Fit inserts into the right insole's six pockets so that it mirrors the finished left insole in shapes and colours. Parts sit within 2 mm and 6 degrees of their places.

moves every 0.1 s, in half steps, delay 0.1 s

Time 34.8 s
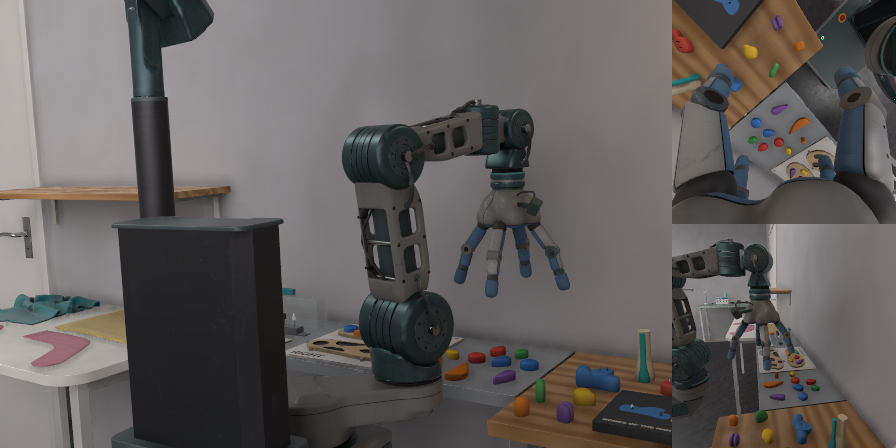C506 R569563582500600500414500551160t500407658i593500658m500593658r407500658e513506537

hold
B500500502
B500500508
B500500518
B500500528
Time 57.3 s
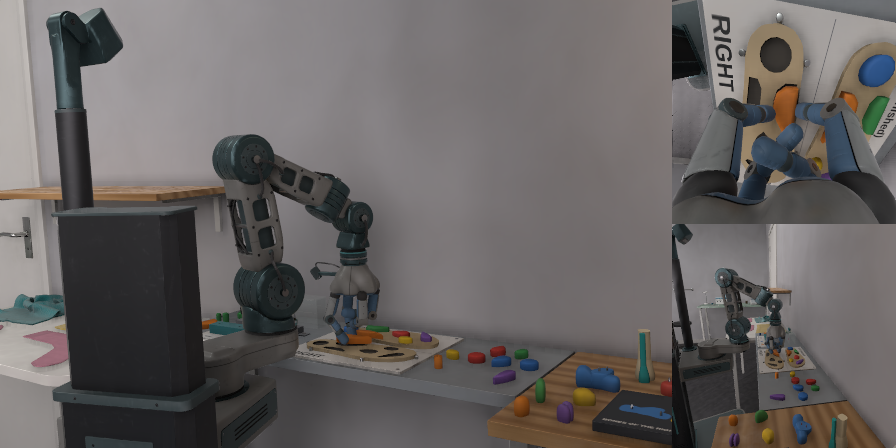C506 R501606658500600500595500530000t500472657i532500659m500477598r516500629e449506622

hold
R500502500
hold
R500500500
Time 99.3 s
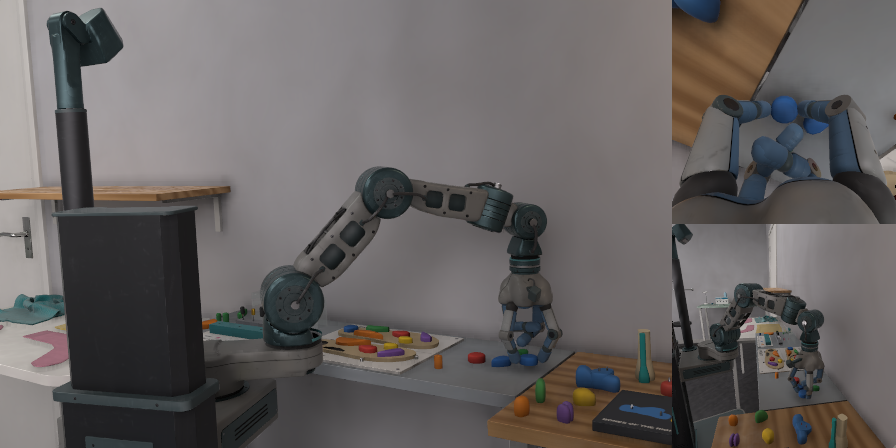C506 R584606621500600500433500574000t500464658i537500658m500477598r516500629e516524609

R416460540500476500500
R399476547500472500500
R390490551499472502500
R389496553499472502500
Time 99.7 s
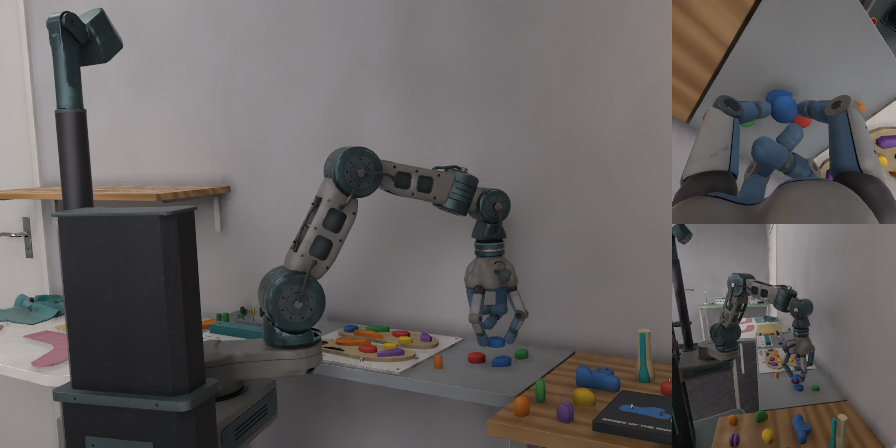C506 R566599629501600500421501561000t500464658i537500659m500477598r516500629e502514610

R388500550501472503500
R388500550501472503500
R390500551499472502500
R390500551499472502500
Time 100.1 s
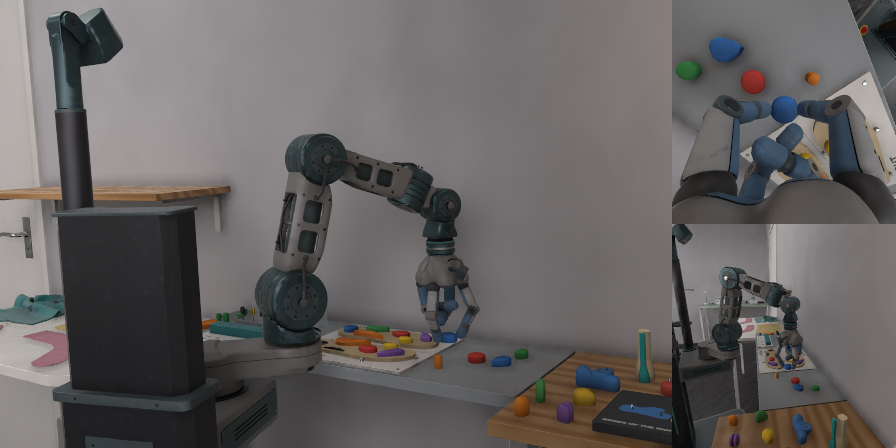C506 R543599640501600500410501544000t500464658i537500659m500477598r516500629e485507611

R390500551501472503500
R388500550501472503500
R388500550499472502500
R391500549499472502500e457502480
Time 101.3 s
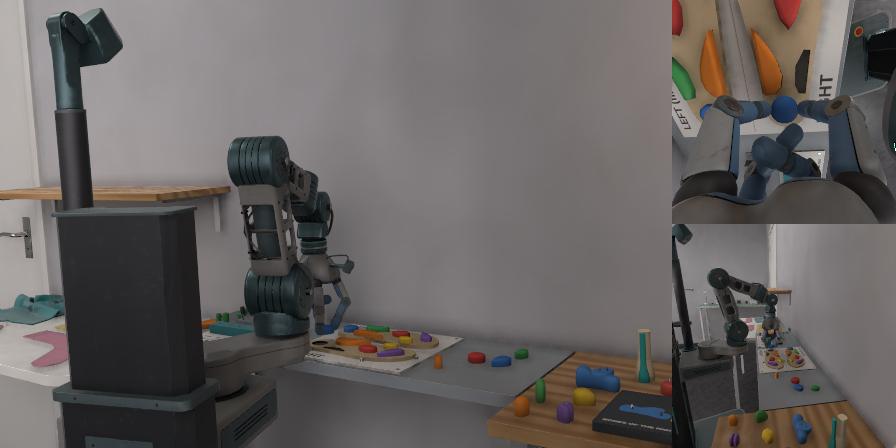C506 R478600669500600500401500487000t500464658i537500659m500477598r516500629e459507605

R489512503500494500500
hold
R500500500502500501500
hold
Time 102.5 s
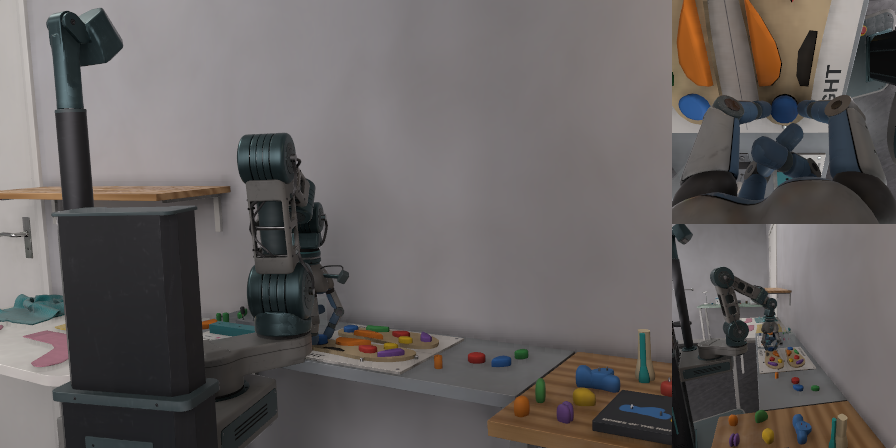C506 R475606670500600500401500484000t500464658i537500659m500477598r516500629e462506608

hold
hold
Rt500498500i502500500
Ri501500500
Ri501500500
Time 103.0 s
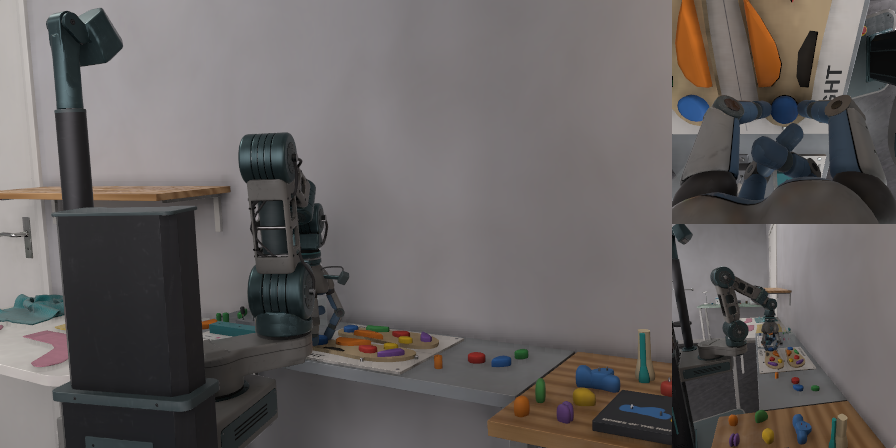C506 R476606670500600500401500484000t500464658i537500659m500477598r516500629e463506608

Rt500498500i502500500
Rt500498500
Rt500498500
hold
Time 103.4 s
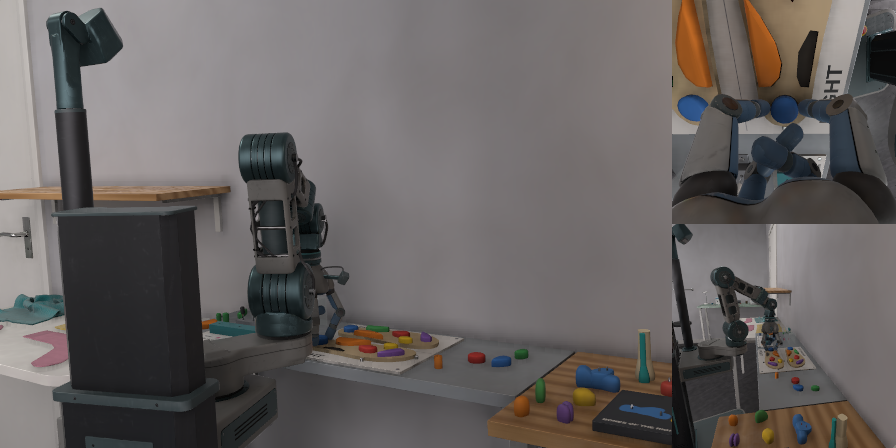C506 R476606670500600500401500484000t500461658i539500658m500477598r516500629e463506608

hold
hold
R500494500
R500488500
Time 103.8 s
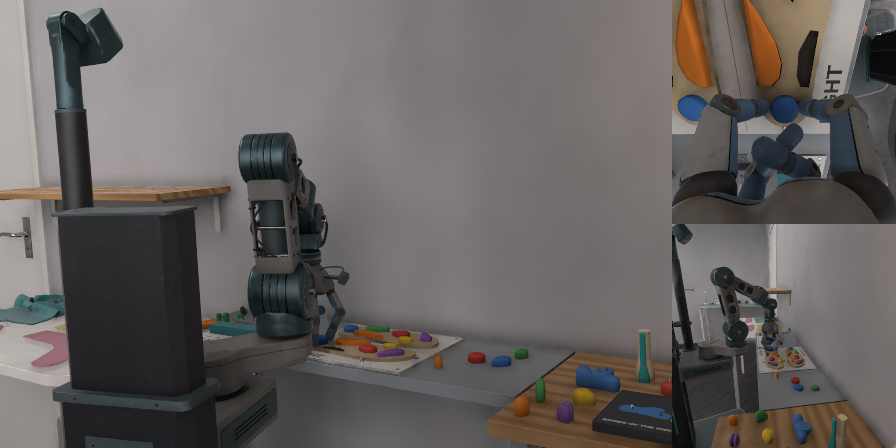C506 R476606670500600500401500484000t500460658i539500658m500477598r516500629e463506608

R500486500e508500493
R500488500t500499500e513498493
R500492500t500499499i501500499
hold
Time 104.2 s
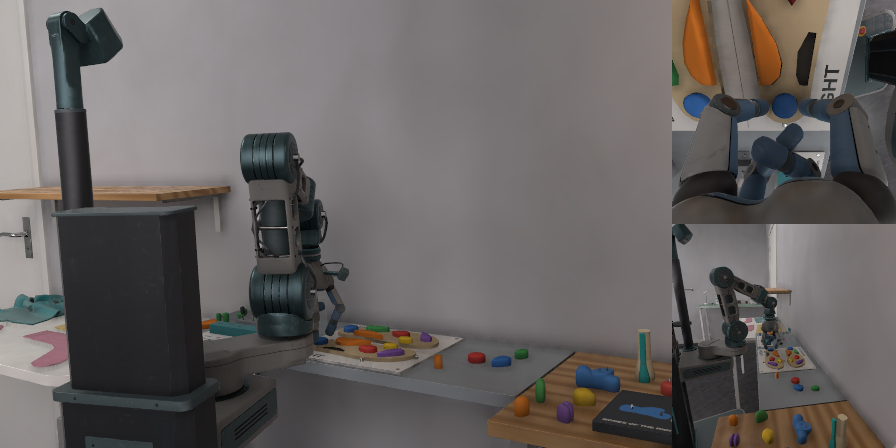C506 R476604670500600500401500484000t500460658i540500658m500477598r516500629e464506607

hold
hold
Ri501500500
hold
Re518498500
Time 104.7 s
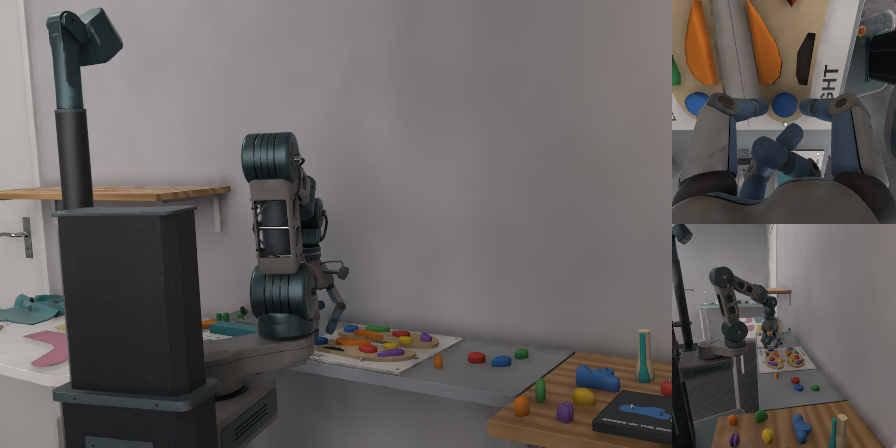C506 R476603670500600500401500484000t500459657i541500658m500477598r516500629e464506606

Re528496499
Re528496499
hold
Re516500499
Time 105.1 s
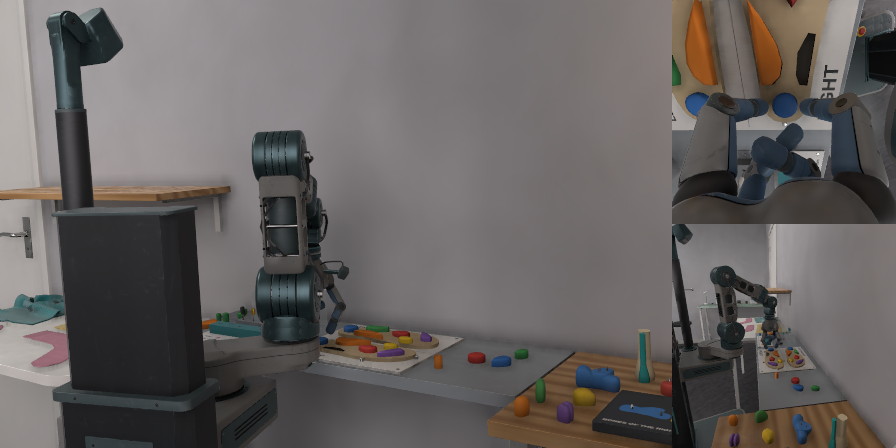C506 R476603670500600500401500484000t500459657i541500658m500477598r516500629e468505606

hold
Re511506497
hold
hold
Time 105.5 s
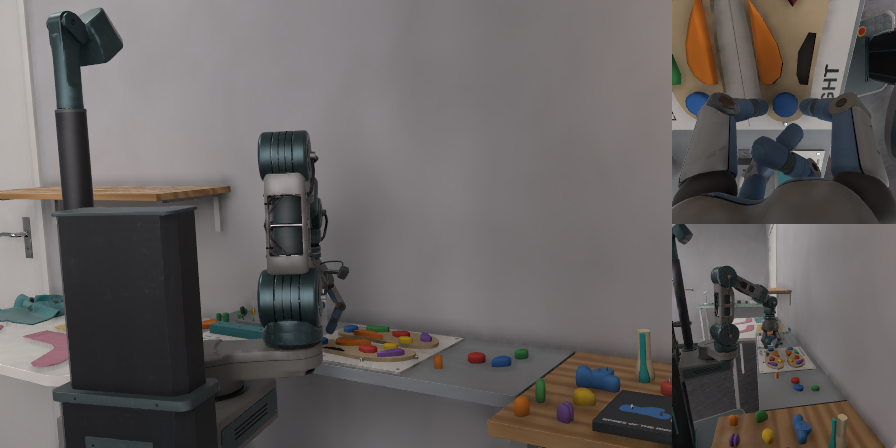C506 R476604670500600500401500484000t500459657i541500658m500477598r516500629e471505606

hold
hold
hold
Re488528489
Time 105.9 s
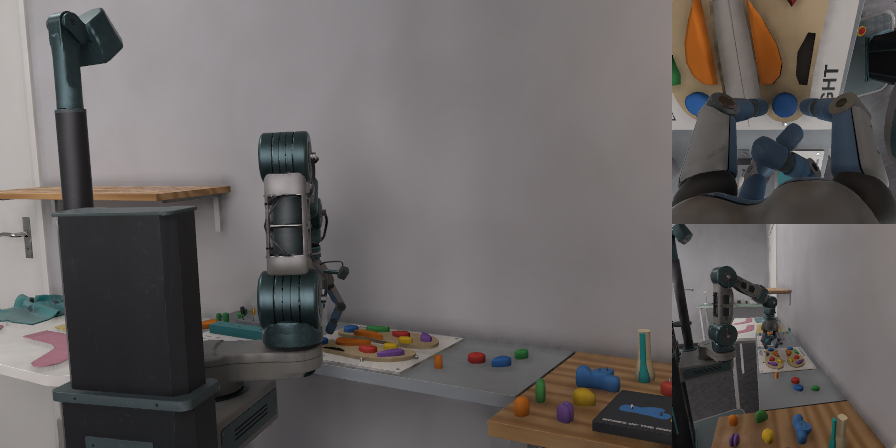C506 R476603670500600500401500484000t500459657i541500658m500477598r516500629e471505606

Re481536485
Re473538486
Re478528491
R500500504e483520493
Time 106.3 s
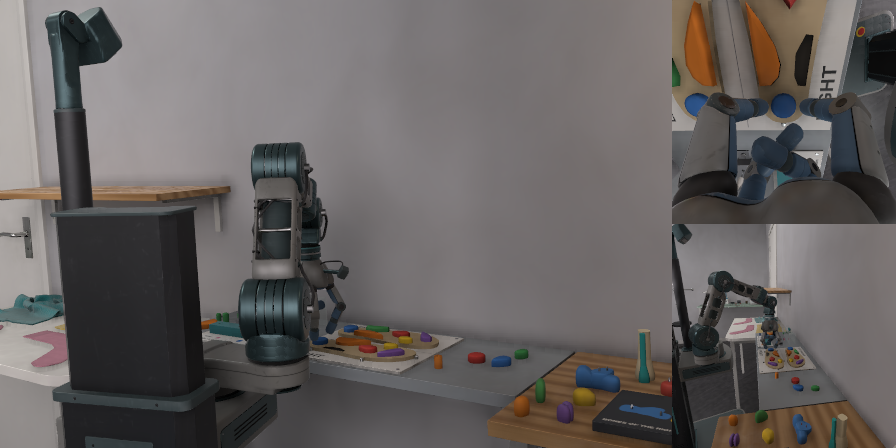C506 R475603670500600500401500484000t500459657i541500658m500477598r516500629e468511604

R499488502500498500500
R493474505500496500500
R483460525500492500500
R468450544500488500500
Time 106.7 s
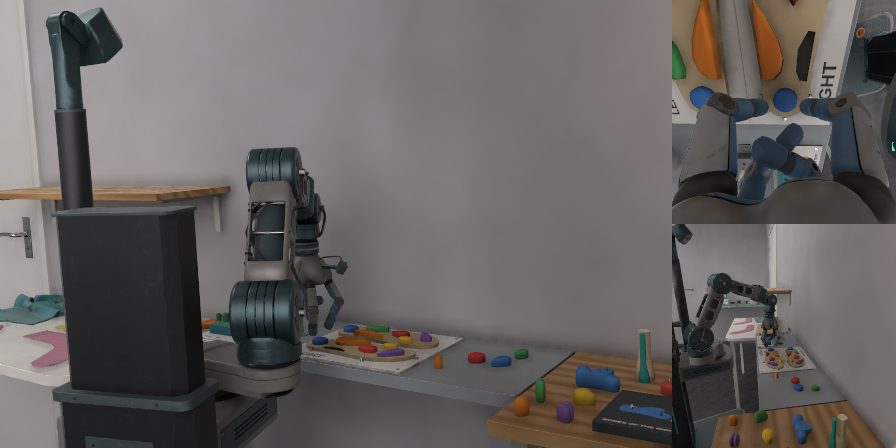C506 R475600671500600500402500482000t500459657i541500658m500477598r516500629e466513603

R451450567500484500500
R441460582500482500500
R438470589500480500500
R437478591500480500500
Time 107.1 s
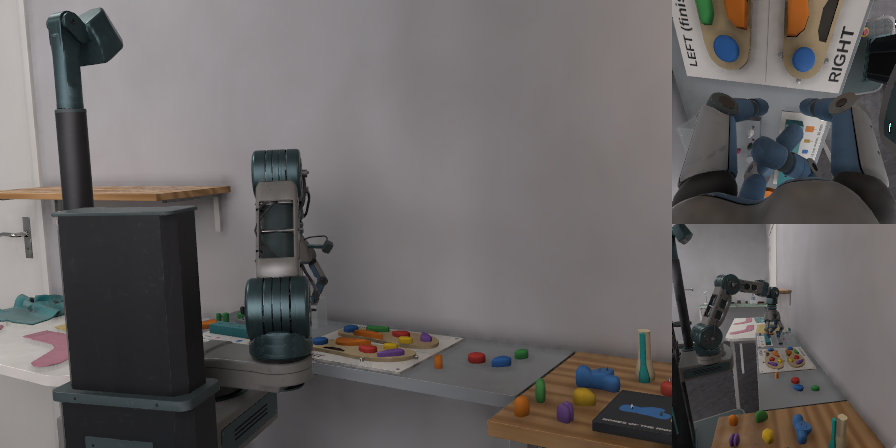C506 R464590685500600500404500470000t500459657i541500658m500477598r516500629e466513612

R436484593500480500500
R436486593500482500500
R434486592502482501500
R435488590502482501500
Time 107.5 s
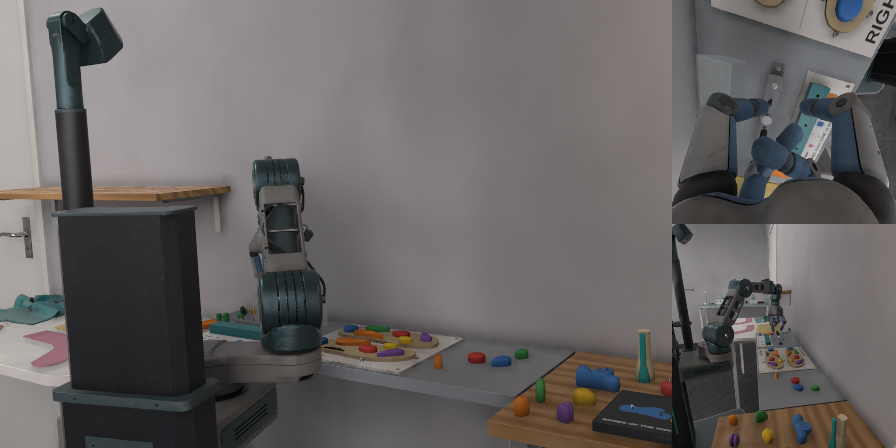C506 R451587704500600499410500457000t500459657i541500658m500477598r516500629e464518631

R437490591502480501500
R437492591500482500500
R447496576501486498500
R458500559502488496500
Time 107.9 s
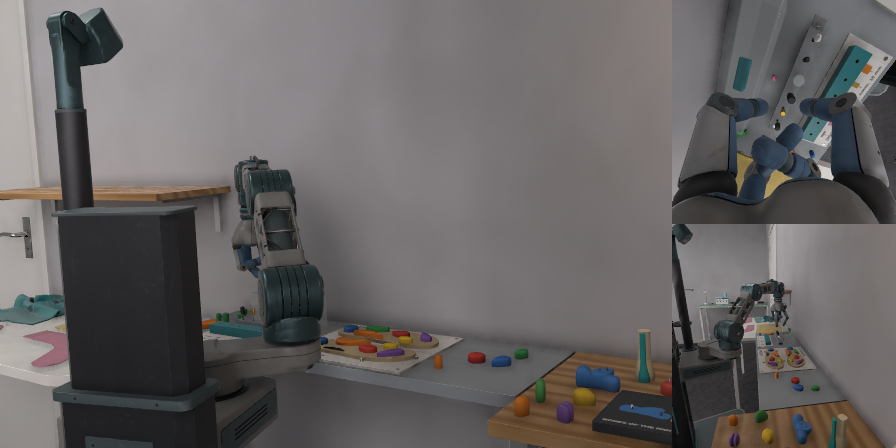C506 R438584723500600499416500446000t500459657i541500658m500477598r516500629e458524652

R465500549501490494500
R460506556500492491500e485598585
R449516572500494487500e475652620
R459530587501496476500e452658640
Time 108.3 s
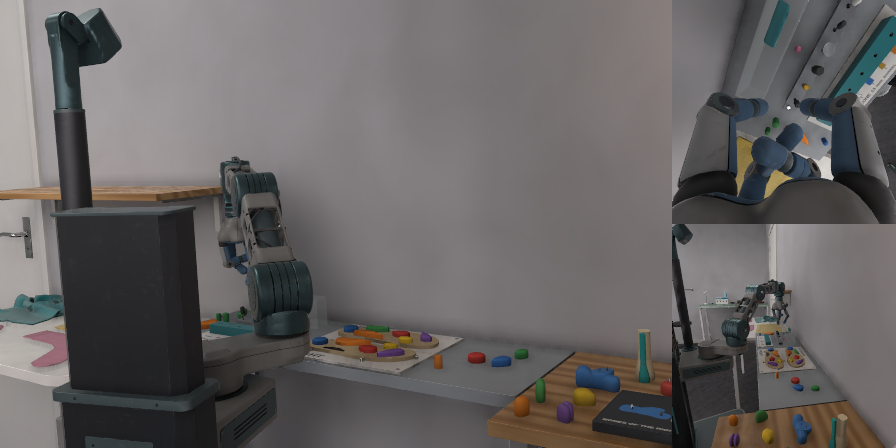C506 R427584735501600498420499440000t500459657i541500658m500477597r516500629e449526666

R451550603501498471500e419620643
R441564591499500477500e411582614
R458568559498502483500e428562577
R500498500500500500500
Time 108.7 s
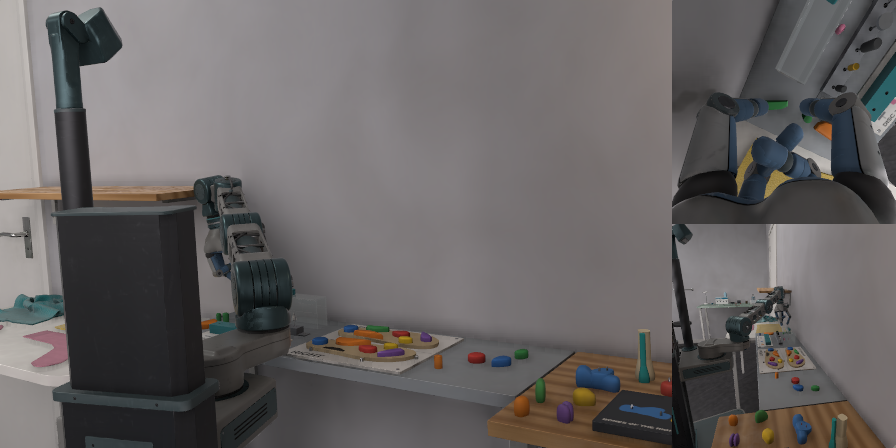C506 R420591750516599498421511439000t500459657i541500658m500477598r516500629e436550691

R499502506
hold
hold
hold
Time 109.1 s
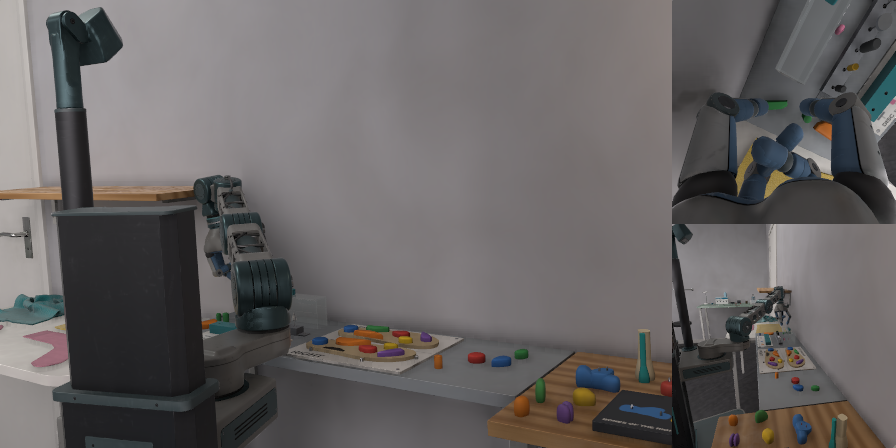C506 R420591751516599498421512439000t500459657i541500658m500477598r516500629e436550691

R500500500501500503500
R499500502502500505500
R500502504502500510500e515474488
R497506505504500513500
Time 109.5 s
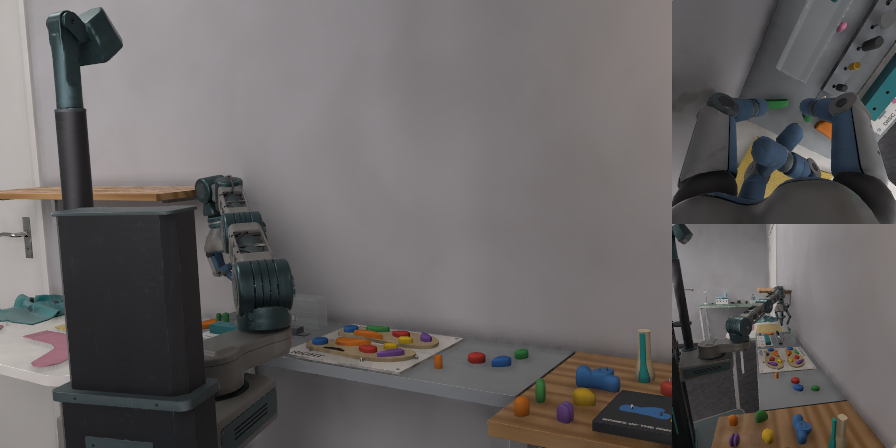C506 R420592751514599498421510439000t500459657i541500658m500477598r516500629e437549691

R495512509506500519500
R494520512507498522500
R492530516505498516500
R489534517504500509500
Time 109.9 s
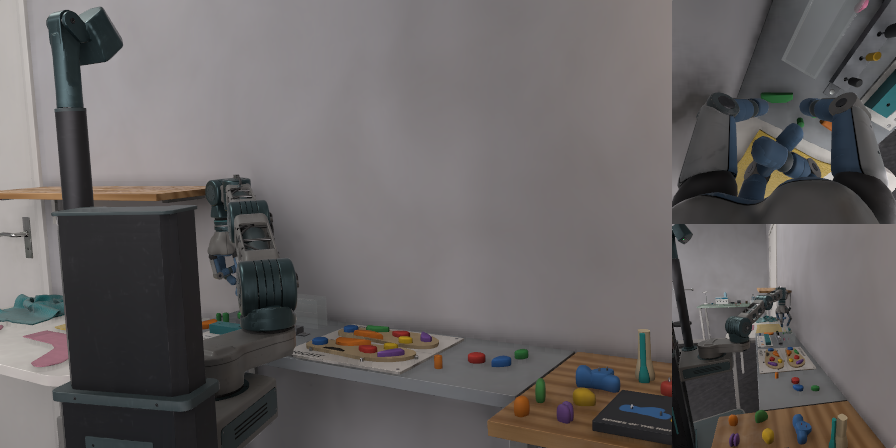C506 R418595753501600502421502439000t500459657i541500658m500477598r516500629e441543687

R488532514
R492524511
R495518506
R498512504503500499500
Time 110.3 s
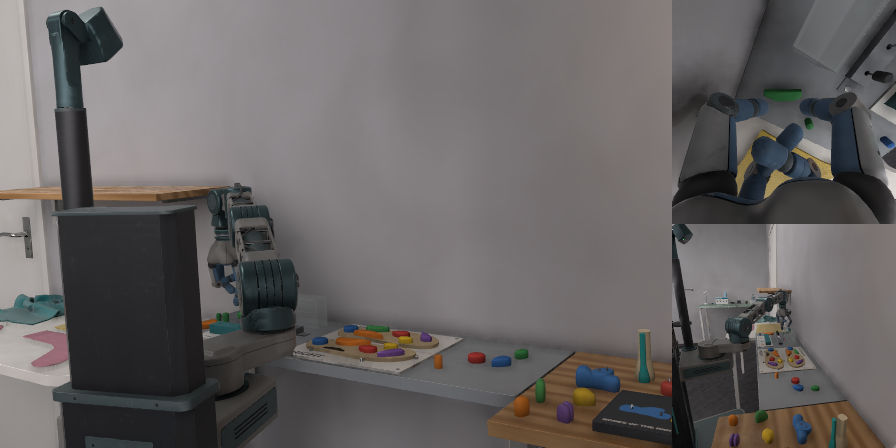C506 R416601756499600503421501439000t500459657i541500658m500477598r516500629e442546688

R499504502
hold
hold
hold
hold
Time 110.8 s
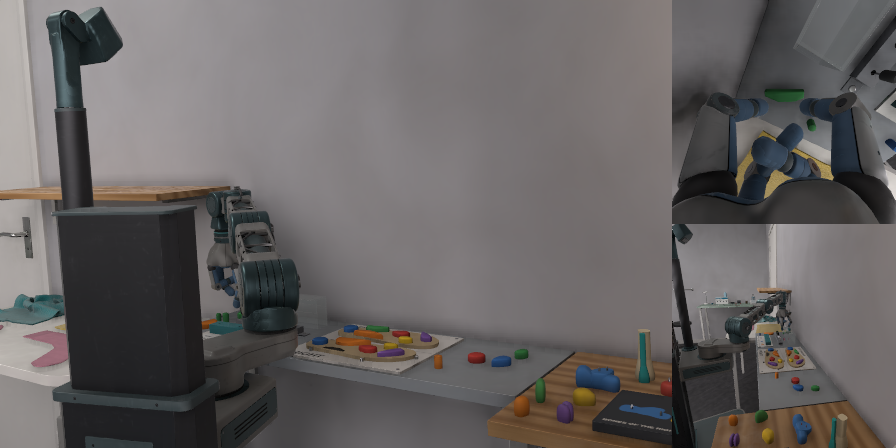C506 R416602757499600504421502439000t500459657i541500658m500477598r516500629e442549688

Rt500484501i510500501
hold
Rt500486500i510500501
Ri509500499
Ri508500499
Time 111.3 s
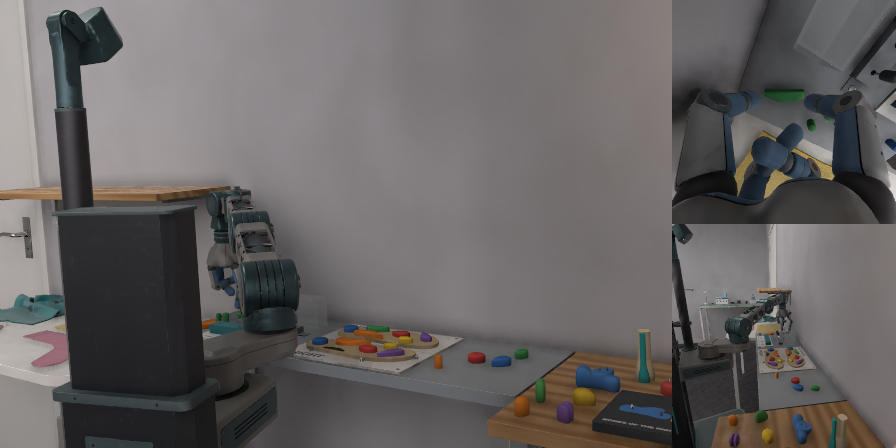C506 R416602757499600504421502439013t500444658i550500658m500477598r516500629e442549688

hold
hold
hold
hold
R500506500
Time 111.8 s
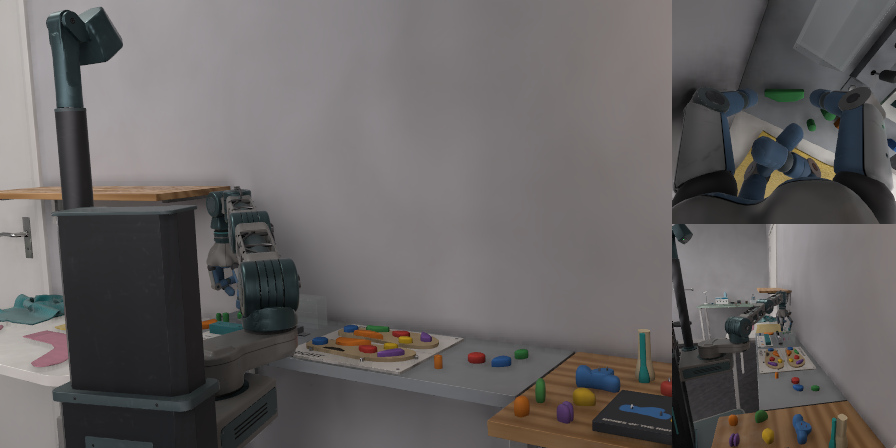C506 R416602757499600504421502439015t500442658i557500658m500477598r516500629e442549688

R500514500
R501524498
R501530498
R500528500
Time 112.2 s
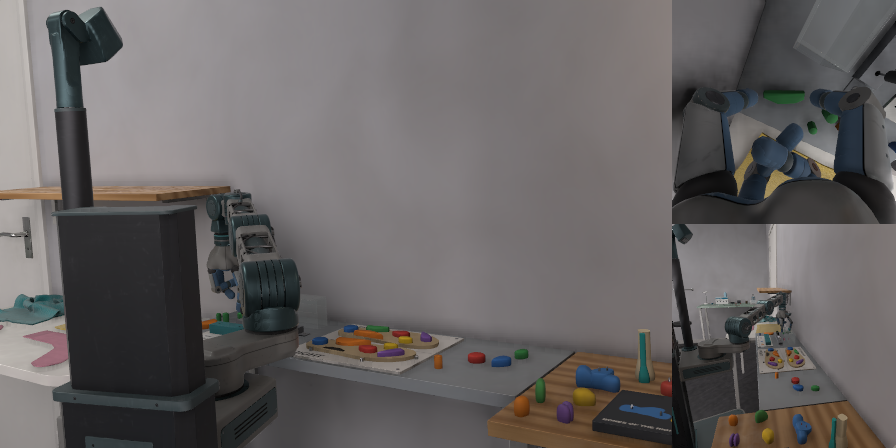C506 R416605757499600504421502439015t500442658i558500658m500477598r516500629e442552689

R499520502
R500508500
hold
hold
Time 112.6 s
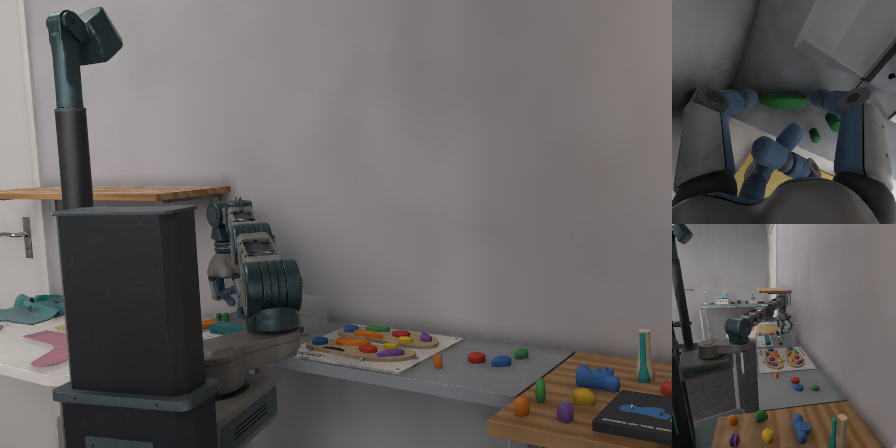C506 R416609756499600504421502439015t500442658i558500658m500477598r516500629e442556689

hold
Rt500508500i494500500
hold
Ri494500500
Rt500503500i494500500
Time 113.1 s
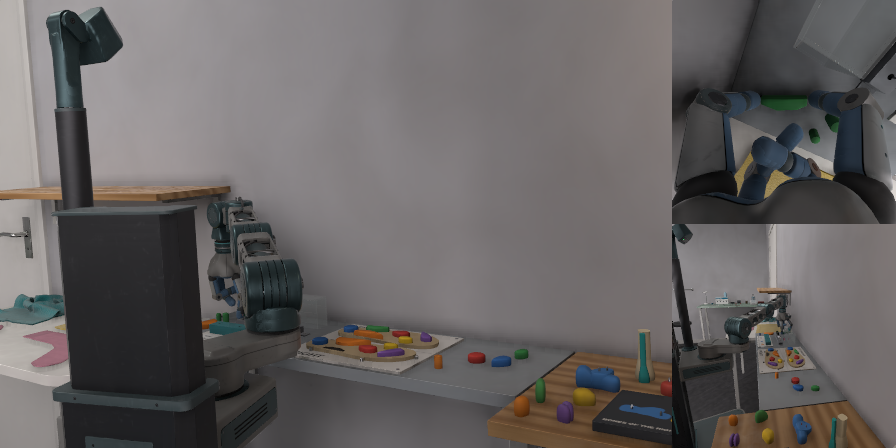C506 R416609756499600504421502439010t500448658i554500658m500477598r516500629e442556689

Rt500504499i493500499
Rt500505499
Rt500506498i493500499
Rt500506498
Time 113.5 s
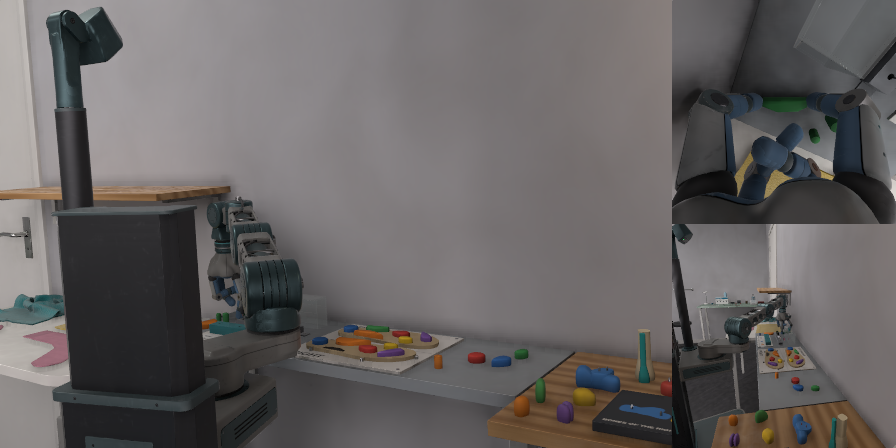C506 R416609756499600504421502439008t500450658i552500658m500477598r516500629e442556689

hold
Rt500506499
hold
hold
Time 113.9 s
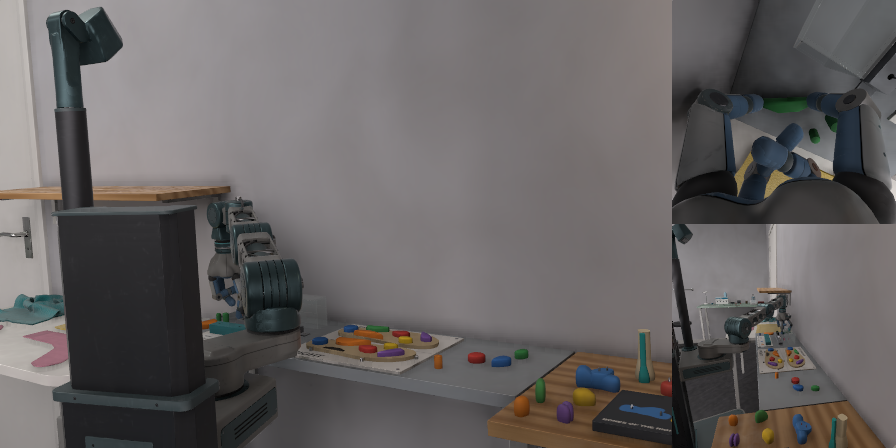C506 R416609756499600504421502439006t500451657i552500658m500477598r516500629e442556689

R500488500t500500501i498500500
R501474498
R503450495
R508428489
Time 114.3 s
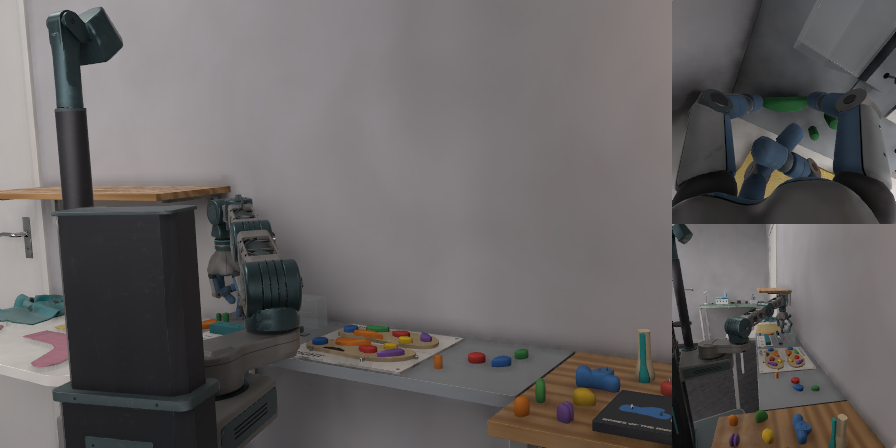C506 R416607756499600504421502439008t500450657i553500658m500477598r516500629e442554689

R518410473498500504500
R528408456497500505500
R541420435496500507500
R548438421496500507500
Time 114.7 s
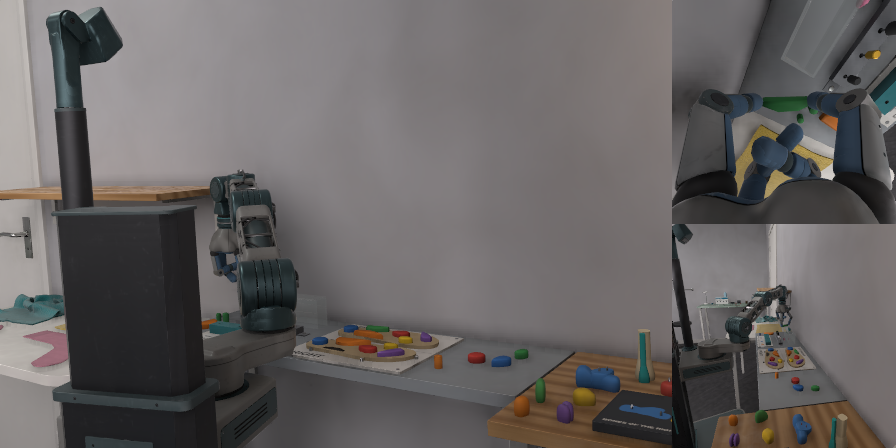C506 R420590751497600504421500439008t500450658i553500658m500477598r516500629e444533682

R554458413495504506500
R560472412495512506500
R561486417493532505500
R562494420491552504500
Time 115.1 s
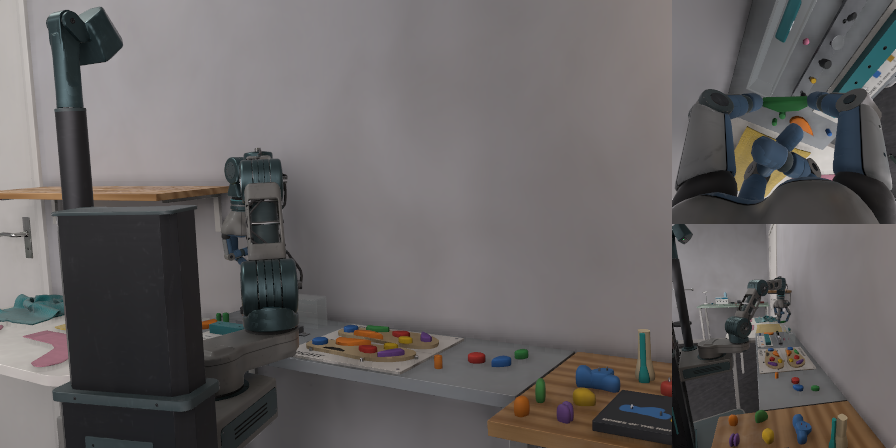C506 R430579734492600502419495442008t500450658i553500658m500477598r516500629e454518666

R564500425490562502500
R565506428488566501500
R567510427489566499500
R567514427490564497500
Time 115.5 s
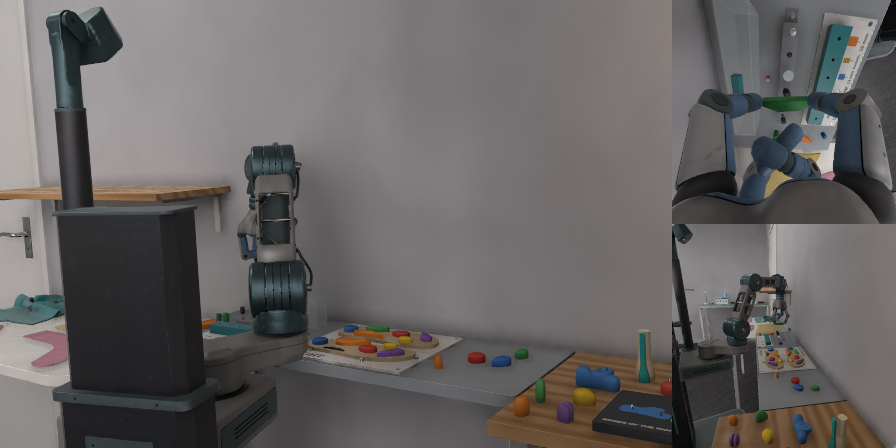C506 R443579718491600500402491480008t500450658i553500658m500477598r516500629e462511649

R569514423493564496500
R570514422493566496500
R571514420494566495500
R571514420492564494500
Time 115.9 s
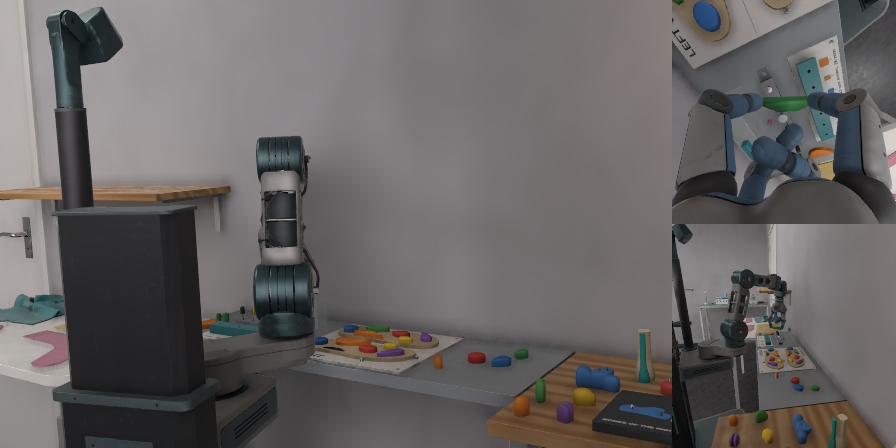C506 R458582703492600499404493528008t500450658i553500658m500477598r516500629e467507632

R573516416494564495500
R574518415495564493500
R573522412496564491500
R570526413497564492500
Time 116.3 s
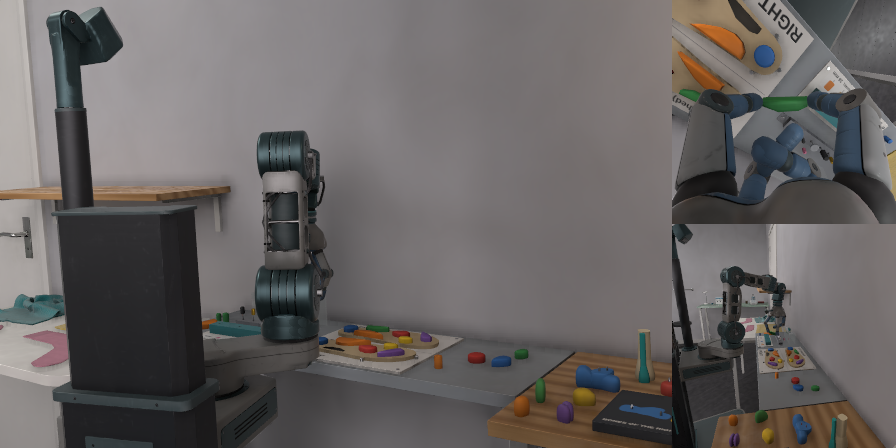C506 R473585685495600498427498569008t500450658i553500658m500477598r516500629e470505616

R569534412500566491500
R566540413500564491500
R554548427500558491500
R542552445500550491500
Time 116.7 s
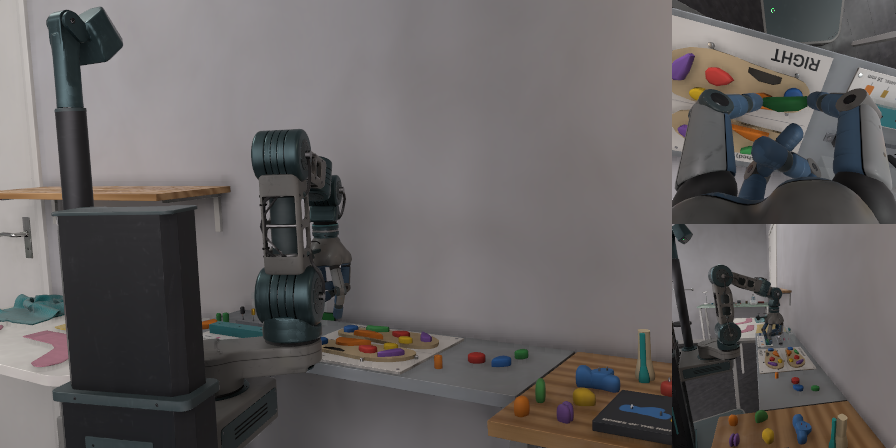C506 R488592667500600499467501594008t500450658i553500658m500477598r516500629e469504601

R526544468500538496500
R513530484501524498500
R505516496
hold
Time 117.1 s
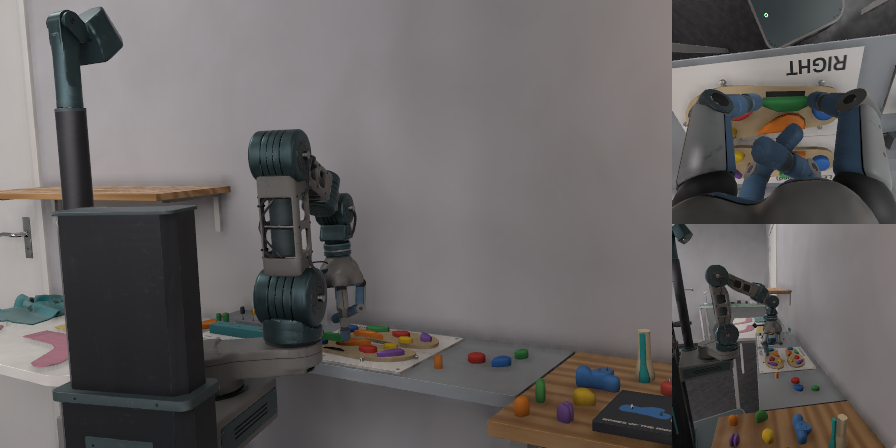C506 R494601659503600499495501600008t500450658i553500658m500477598r516500629e469505598

hold
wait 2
R500502500
R500508500
R500514500
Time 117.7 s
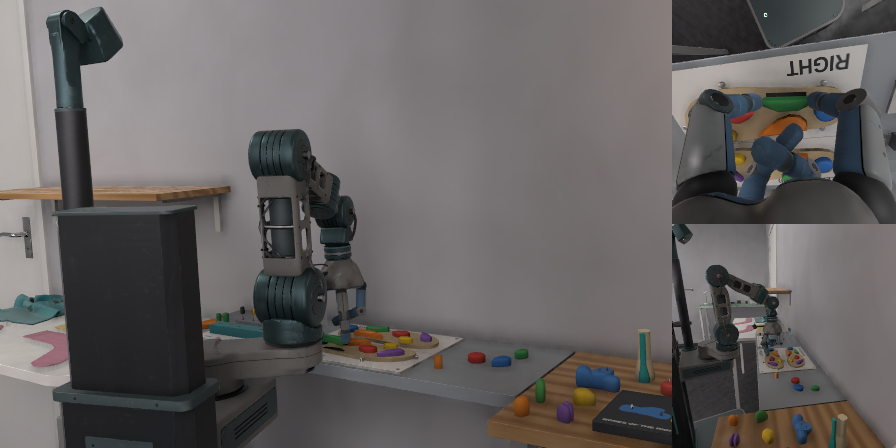C506 R494602658504600499496501600008t500450658i553500658m500477598r516500629e469505599

R499516502
R499514502
R500510500
hold
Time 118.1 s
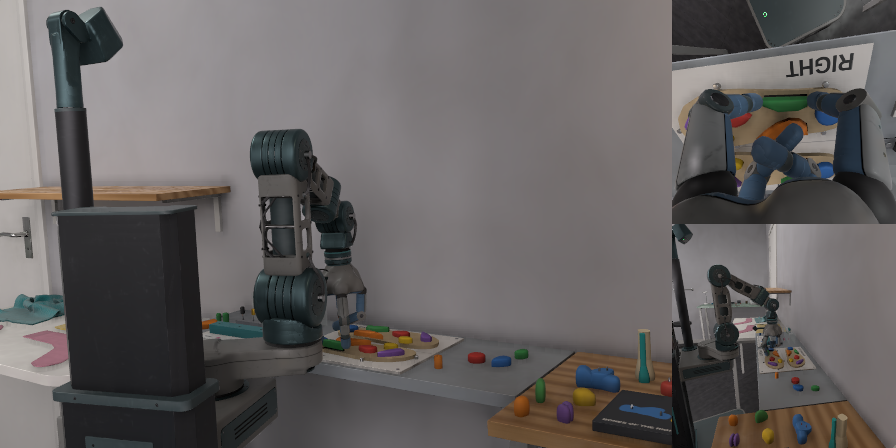C506 R494605659504600499496501600008t500450658i553500658m500477598r516500629e470504600

hold
R500500500
hold
hold
Rt500495500i503500500
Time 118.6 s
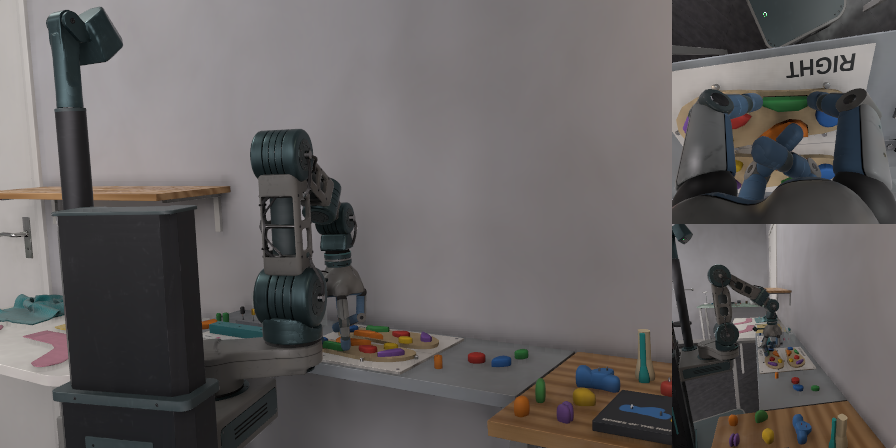C506 R494606658504600499496501600008t500450658i553500658m500477598r516500629e470504601

hold
hold
Rt500496500
Rt500498500
Rt500499500
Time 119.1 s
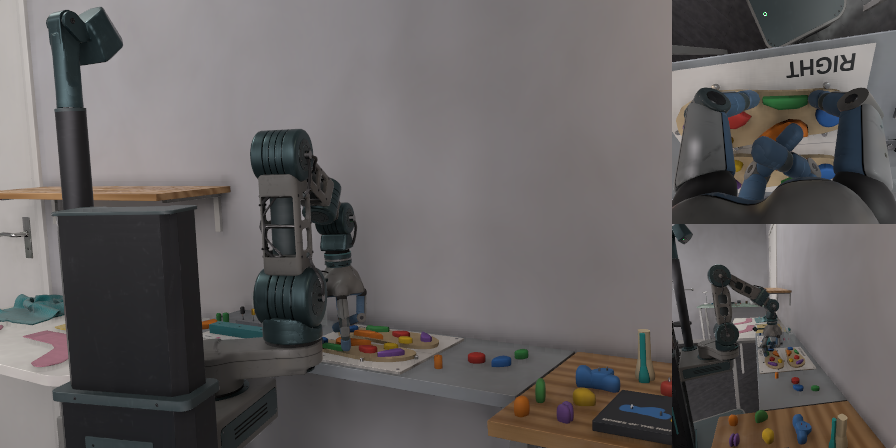C506 R494606658504600499496501600014t500443658i555500658m500477598r516500629e470504601

Rt500501500
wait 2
R500490500
R500478500500498500500
R503464499500484500500
R505456496500468500500
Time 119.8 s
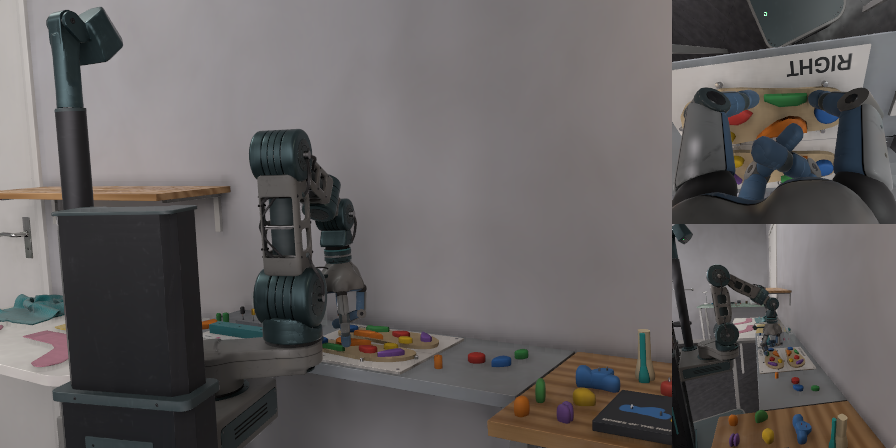C506 R494603658504600499494501600013t500444658i556500658m500477598r516500629e469504599

R514452490500454500500
R526454480498446499500
R535460471498440499500
R537468468500440500500
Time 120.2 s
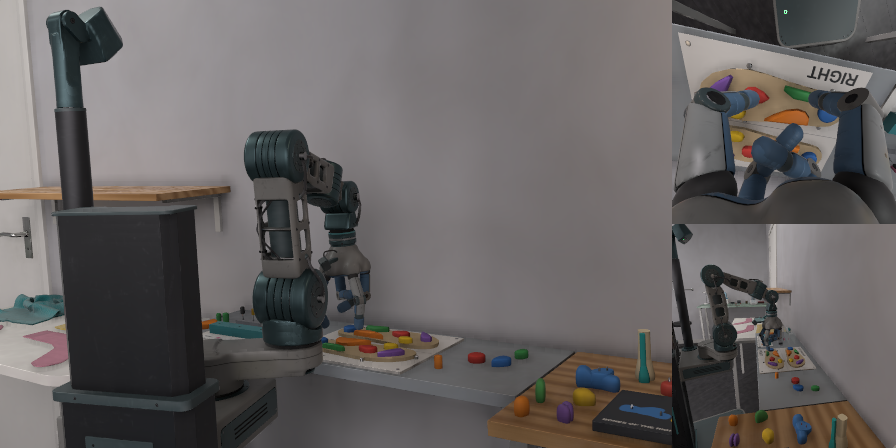C506 R498593656504600500461501592013t500444658i556500658m500477598r516500629e468505594

R539472464500440500500
R540476462498442499500
R536478465498448499500
R530482468500456500500
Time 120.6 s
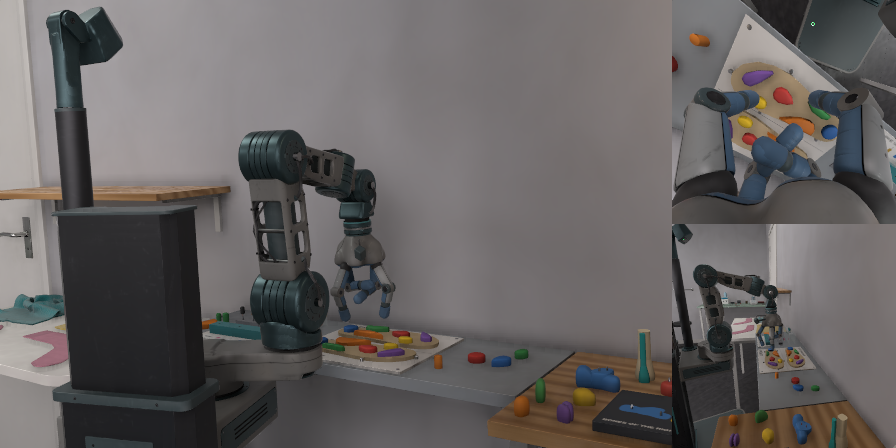C506 R506587648503600502426501567013t500444658i556500658m500477598r516500629e467505588

R521488477500468500500
R514492487500480500500
R505496494
hold
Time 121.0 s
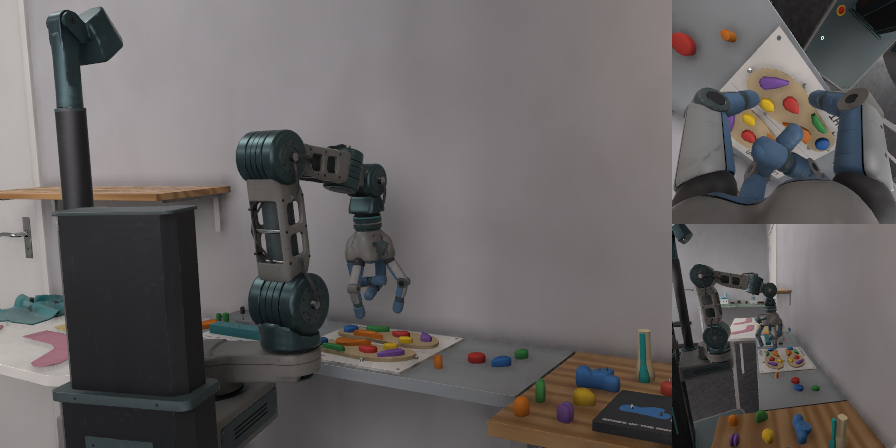C506 R510585644503600503414501551013t500444658i556500658m500477598r516500629e466505586

R500500500498500499500
hold
hold
hold
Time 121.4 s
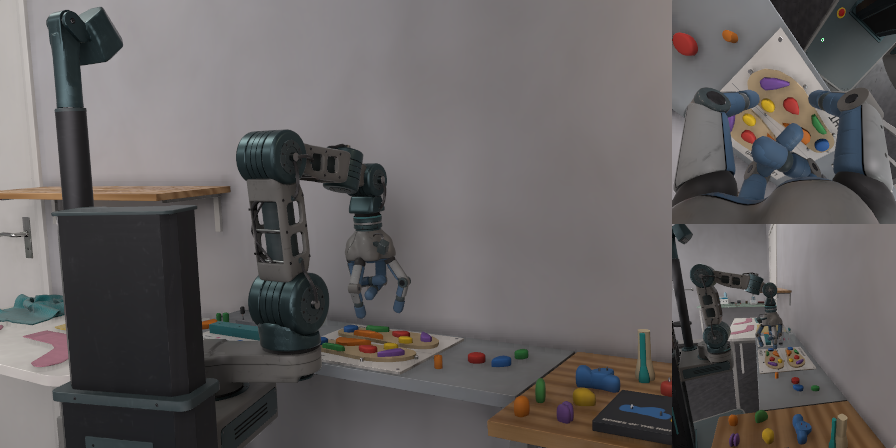C506 R510585644503600502414502550013t500444658i556500658m500477598r516500629e466505586

hold
hold
hold
hold
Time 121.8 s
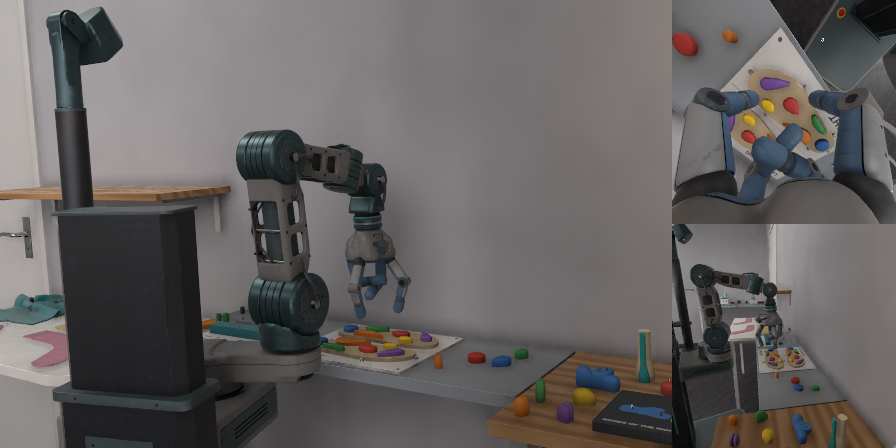C506 R510585644503600502414502551013t500444658i556500658m500477598r516500629e466505586

hold
hold
